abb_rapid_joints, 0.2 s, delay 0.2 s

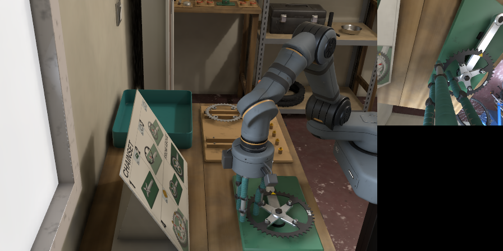R joints 5 -51 27 98 -17 65 53, 478 250 58, 0 0 -100, -44 -90 0, 36. Torso joints 681. Base. Camera 652 1112 799, -2 -87 -49, -100 1 2
MoveAbsJ [5.3,-50.6,26.8,98.1,-17.5,64.6,53.5], vmax, fine, tool0;
g_MoveTo 36.1;
Set_torso [680.6];
Set_base [0.0,0.0,0.0];

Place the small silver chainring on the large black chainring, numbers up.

MoveAbsJ [11.0,-54.6,13.6,106.0,-19.3,62.0,46.8], vmax, fine, tool0;
g_MoveTo 38.2;
Set_base [0.0,-0.2,0.0];
